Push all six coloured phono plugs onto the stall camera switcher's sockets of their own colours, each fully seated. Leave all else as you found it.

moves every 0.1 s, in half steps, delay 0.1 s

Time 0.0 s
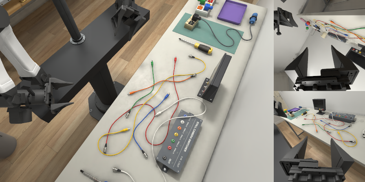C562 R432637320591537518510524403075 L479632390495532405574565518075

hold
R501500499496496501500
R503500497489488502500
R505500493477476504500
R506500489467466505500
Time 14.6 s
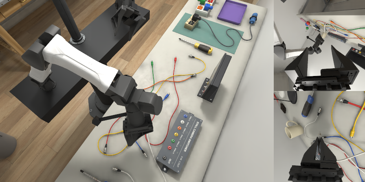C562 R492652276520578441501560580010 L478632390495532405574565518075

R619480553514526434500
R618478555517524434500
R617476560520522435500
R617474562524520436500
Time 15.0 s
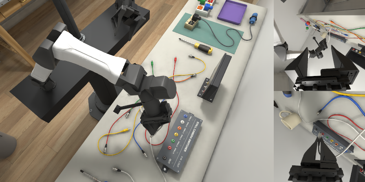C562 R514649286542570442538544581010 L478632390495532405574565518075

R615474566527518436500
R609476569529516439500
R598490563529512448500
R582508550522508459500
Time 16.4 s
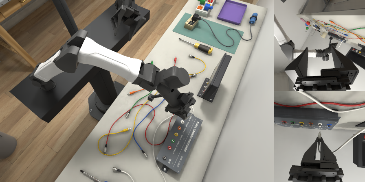C562 R544653302568553450562494578010 L478632390495532405574565518075

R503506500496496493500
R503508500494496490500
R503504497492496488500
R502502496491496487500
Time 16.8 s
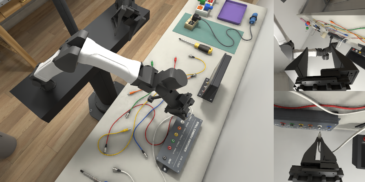C562 R545655302571550450560494580010 L478632390495532405574565518075

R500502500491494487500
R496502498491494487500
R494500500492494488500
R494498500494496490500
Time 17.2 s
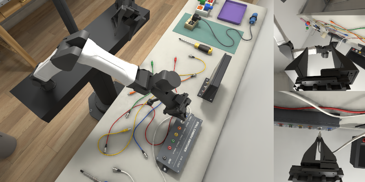C562 R544656302576542450557494582010 L478632390495532405574565518075

R497496500495498491500
hold
hold
R500494500
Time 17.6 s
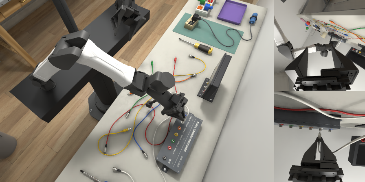C562 R543656302579536450555494583010 L478632390495532405574565518075

R497490500499498496500
hold
hold
R501496499499500499500
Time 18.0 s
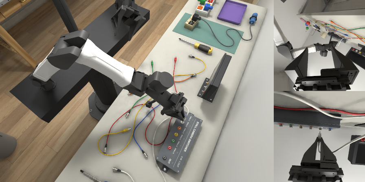C562 R543655302579535451555493583010 L478632390495532405574565518075

R501494499
R501494499
R500500500
R499504499
R499506499
R501510501500500500500
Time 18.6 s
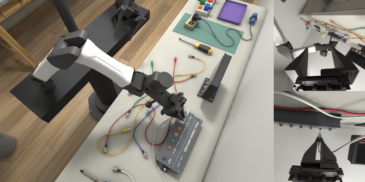C562 R543656302580535451555494583010 L478632390495532405574565518075

R496524501500500506500
R491534502501498510500
R490532501
R490530504502500511500
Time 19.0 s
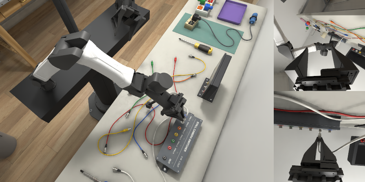C562 R543658302580535451554494584010 L478632390495532405574565518075

hold
R487524501
R484530503502500511500
R470558508506498524500
R451588511508498536500
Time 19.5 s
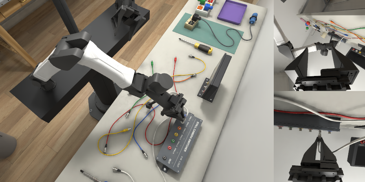C562 R543659302580535451554494584010 L478632390495532405574565518075

R435610517510496547500
R417630518512496556500
R406644524512496562500
R395660529511496570500
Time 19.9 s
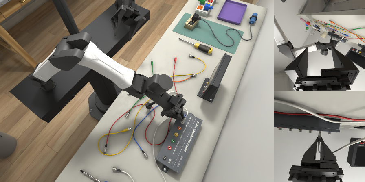C562 R543661303580537452553494584010 L478632390495532405574565518075

R382668527515496577500
R375670525518496583500
R369674530520496589500
R363678533521496591500
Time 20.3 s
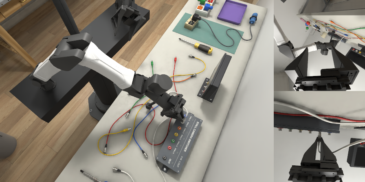C562 R542663303579538452553495584010 L479632390495532405574565518075

R362674537519494588500
R363674541
R362676537517494586500
hold
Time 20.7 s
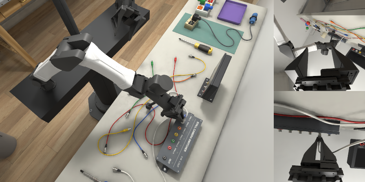C562 R542664303579539453553495585010 L478632390495532405574565518075

hold
R389642526514496570500
R418610519511498554500
R443580514507498542500
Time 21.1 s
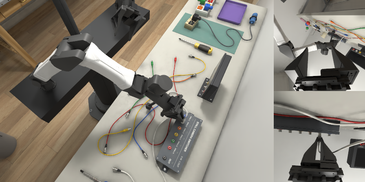C562 R542663303580537452553494585010 L478632390495532405574565518075

R466550506505500527500
R484520503502500514500
R499492501499502501500
R503484500499502496500
R504482499499500496513
R503490500499500499500
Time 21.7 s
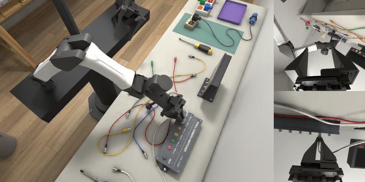C562 R543660303580534451554494584010 L478632390495532405574565518075

R497496503501500501500
R484488509
R473474518
R460452525
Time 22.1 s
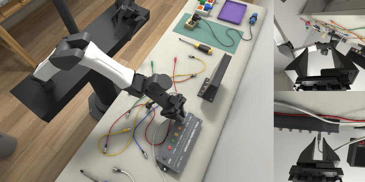C562 R543658303580535451554493584023 L478632390495532405574565518075

R452432527503502500500
R440430516516506500500
R430440503533510501517
R432470493550514499500
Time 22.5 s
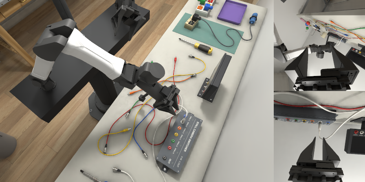C562 R534648307579536451555491583023 L478632390495532405574565518075

R437498481561518499500
R443518478565522501500
R446522478565526501500
R447524480564528500500
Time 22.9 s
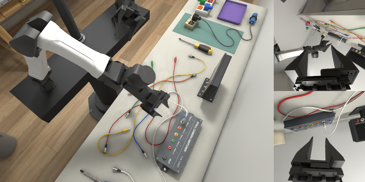C562 R522645305575552459563463568040 L478632390495532405574565518075

R447522483564530500500
R447520485562532501500
R447518488561534502500
R450518488561536502500
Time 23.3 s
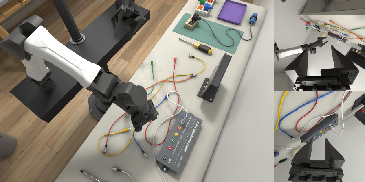C562 R512649301568567470573442535040 L478632390495532405574565518075

R454516490561536502500
R455516492559538504500
R454514493558538502500
R454516493556540503500
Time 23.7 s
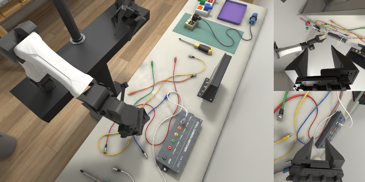C562 R503653299561578484578438492040 L478632390495532405574565518075

R455516492558542505500
R457516490558542505500
R457516490558542505500
R458516492555542505500
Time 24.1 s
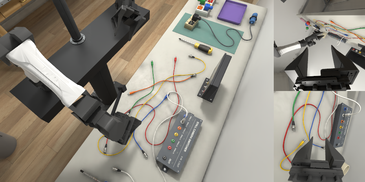C562 R495656297556583499572451450040 L478632390495532405574565518075

R459514490553542506500
R462518491551540506500
R467522489545536506500
R475534487534526505500
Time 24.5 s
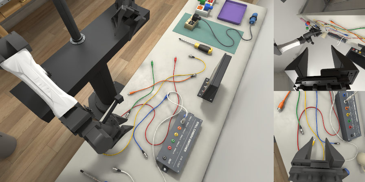C562 R487659295555583513555476420040 L478632390495532405574565518075

R484544488524518503500
R489544491
R495534494
R497518497
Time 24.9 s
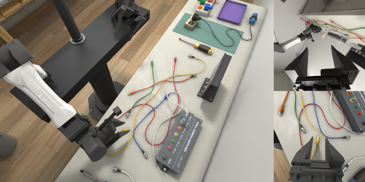C562 R483666293555581519544491411040 L478632390495532405574565518075

R499508499
hold
hold
R494512500500500500484
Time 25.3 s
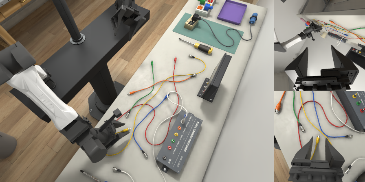C562 R483669292555581519544492410040 L478632390495532405574565518075

R492524499
R493530498
R497530500
R499526501
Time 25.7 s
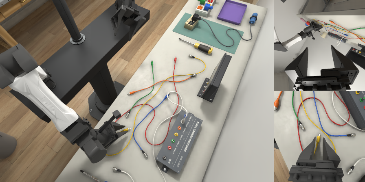C562 R482672292555581519544492410024 L479632390495532405574565518075

R499522501
hold
R499512501501498501476
hold
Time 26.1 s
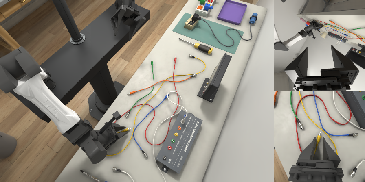C562 R482675292556581519544491411024 L478632390495532405574565518075

hold
R483526505
hold
hold
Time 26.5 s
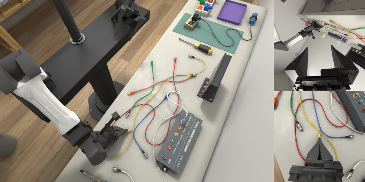C562 R484673292559578521545489412000 L478632390495532405574565518075

hold
hold
hold
hold
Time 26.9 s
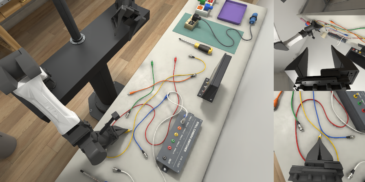C562 R484673292559578521546489412000 L478632390495532405574565518075

hold
hold
hold
hold
hold
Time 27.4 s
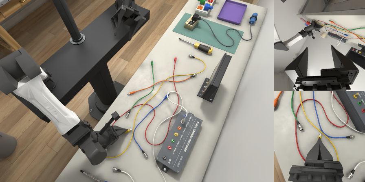C562 R484673292559578521546490412000 L478632390495532405574565518075

hold
R484514500501504513523
R483502499501504513540
R484490500499504514540
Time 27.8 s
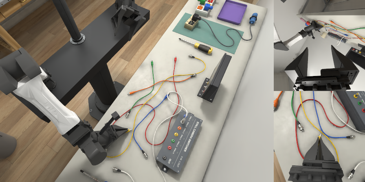C562 R483673293558578521545491411015 L478632390495532405574565518075

R492478497497504508524
R496476496
R499480499
R499488499
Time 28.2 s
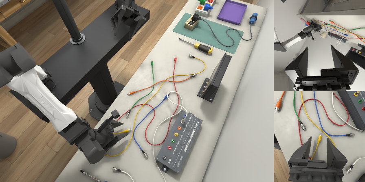C562 R482669293555581520544492411050 L478632390495532405574565518075

hold
hold
hold
hold
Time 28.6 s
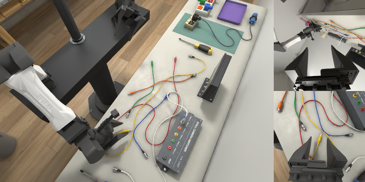C562 R482668293555581520544492411050 L478632390495532405574565518075

R506508500501504501475
R511518501500508500500
R510530499499508501500
R506534498499506501500
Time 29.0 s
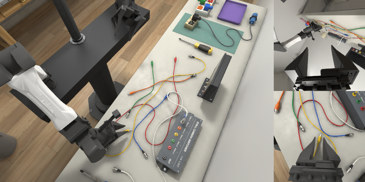C562 R483670293556581519542492409025 L478632390495532405574565518075

R502530496
R500524497
R500514500
R499510499501500501475
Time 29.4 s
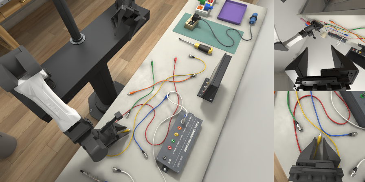C562 R484675292556581517540491409025 L478632390495532405574565518075

hold
hold
hold
hold
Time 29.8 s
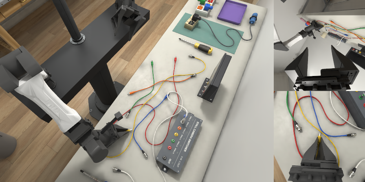C562 R484674292557580517541491409010 L478632390495532405574565518075

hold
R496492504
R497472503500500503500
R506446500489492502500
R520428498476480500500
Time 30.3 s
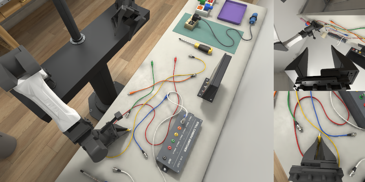C562 R484672292556581518541492409010 L478632390495532405574565518075

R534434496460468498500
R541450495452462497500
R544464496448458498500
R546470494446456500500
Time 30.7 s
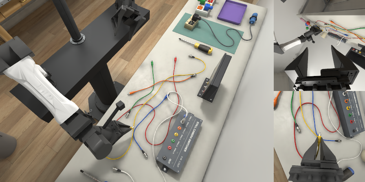C562 R489661292555583509555472422010 L478632390495532405574565518075

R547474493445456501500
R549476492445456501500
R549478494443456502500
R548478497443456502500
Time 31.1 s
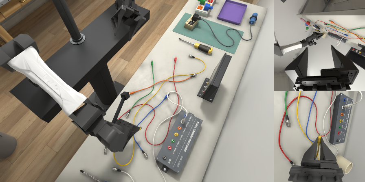C562 R498656290554584494573449455010 L478632390495532405574565518075

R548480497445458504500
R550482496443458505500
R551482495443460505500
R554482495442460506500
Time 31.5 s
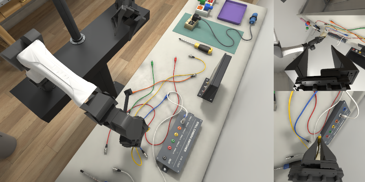C562 R507652290556580480582442497010 L478632390495532405574565518075

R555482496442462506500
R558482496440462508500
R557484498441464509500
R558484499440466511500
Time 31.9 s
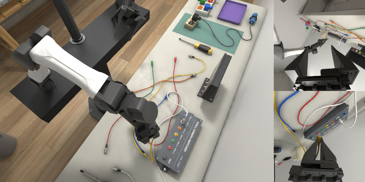C562 R517649289560572465579453538010 L478632390495532405574565518075

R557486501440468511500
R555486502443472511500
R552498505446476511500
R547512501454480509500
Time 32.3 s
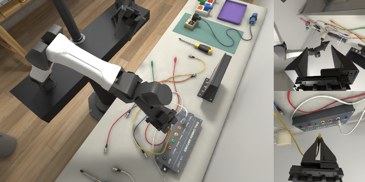C562 R528646289564561452571479568010 L478632390495532405574565518075

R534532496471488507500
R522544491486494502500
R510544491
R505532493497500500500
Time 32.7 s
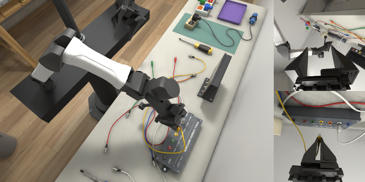C562 R534651289565553446565498576010 L478632390495532405574565518075

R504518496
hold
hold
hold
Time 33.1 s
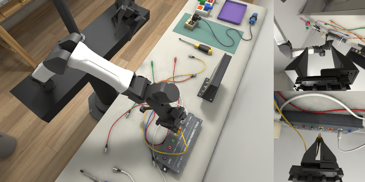C562 R535656288565553446565498576010 L478632390495532405574565518075

hold
R500500497
hold
R501500499500500500500
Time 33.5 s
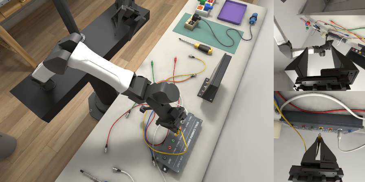C562 R535656288566552446565498576010 L478632390495532405574565518075

R503502497503502503500
R506502498505504506500
R507502499508506509500
R504502499509506510500
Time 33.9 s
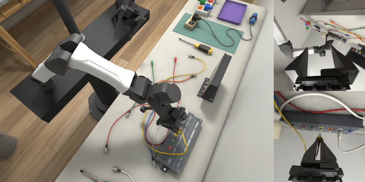C562 R535656288564555446565498576010 L478632390495532405574565518075

R501502499509506510500
R500502500509506510500
R499502501511506509500
R497502500508506509500
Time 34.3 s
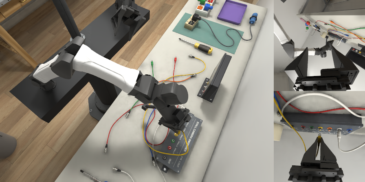C562 R536656288558562447568498573010 L478632390495532405574565518075

R496500501507506507500
hold
R497500500503502503500
hold
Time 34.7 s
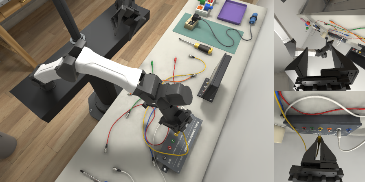C562 R535656289553567448571498571010 L478632390495532405574565518075

hold
hold
R501504499501502501500
R501508499
R500508497
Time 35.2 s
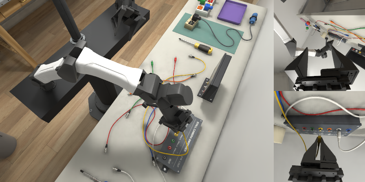C562 R535657289553568449571499571010 L478632390495532405574565518075

R500508497500502500500
R501510499
R500512500501502501500
R496518501503500503500
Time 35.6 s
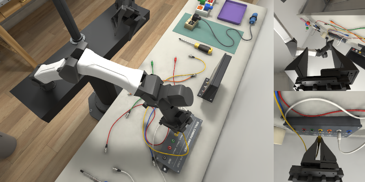C562 R536658289552568449571499570010 L478632390495532405574565518075

R490524504502500506500
R488522505504500507500
hold
hold
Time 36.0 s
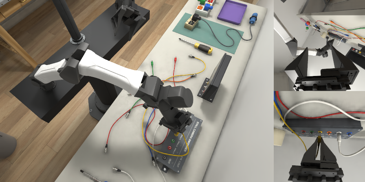C562 R536660289551569449572498570010 L478632390495532405574565518075

hold
R488516505
hold
hold
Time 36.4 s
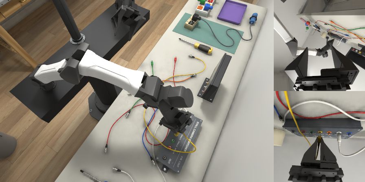C562 R536660289551569449572498570010 L478632390495532405574565518075

hold
hold
hold
hold
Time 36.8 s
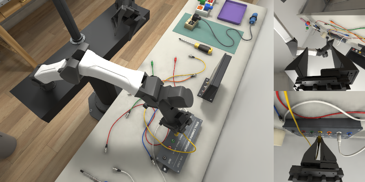C562 R536660289551569449572498570010 L478632390495532405574565518075

hold
R469538514507498517500
R453558523513496526500
R439572530515494532500
